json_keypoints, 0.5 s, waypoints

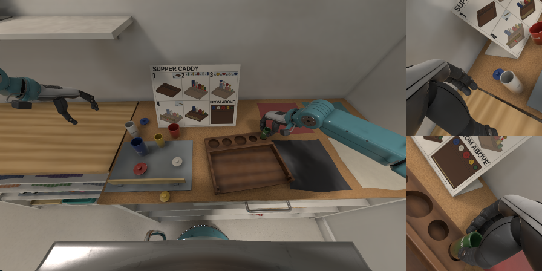R 543 -286 880, 2 0 -100, 94 35 2, 24, tips 16 27 125, 21 65 125, 4 68 126. L 523 451 1002, 0 -1 -100, -91 42 0, 70, tips 15 -4 125, 21 -90 126, 4 -89 125. Base. Head 0 52. Camera 143 0 1356, 62 0 -79, 0 -100 0
{"right": {"points": [540.5, -287.0, 1000.4, 521.8, -294.0, 880.0, 563.2, -278.8, 880.8], "thumb": [15.8, 27.1, 124.6], "index": [21.4, 65.0, 124.9], "middle": [3.6, 67.5, 125.6]}, "left": {"points": [523.6, 451.2, 1122.1, 482.6, 469.6, 1002.1, 564.4, 431.6, 1002.2], "thumb": [14.8, -4.2, 124.6], "index": [21.1, -89.6, 125.8], "middle": [4.2, -89.1, 125.3]}, "base": [0.0, 0.0, 0.000], "head": [0.002, 0.907]}

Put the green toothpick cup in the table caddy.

{"right": {"points": [538.8, -282.8, 998.6, 528.0, -291.5, 878.5, 555.7, -281.3, 878.9], "thumb": [15.8, 38.2, 121.7], "index": [21.0, 59.0, 123.3], "middle": [4.0, 62.0, 123.8]}, "left": {"points": [523.5, 451.2, 1122.1, 482.4, 469.7, 1002.0, 564.5, 431.5, 1002.1], "thumb": [14.7, -3.9, 124.8], "index": [21.1, -89.8, 125.8]}, "base": [-0.2, 0.0, 0.000], "head": [0.000, 0.907]}
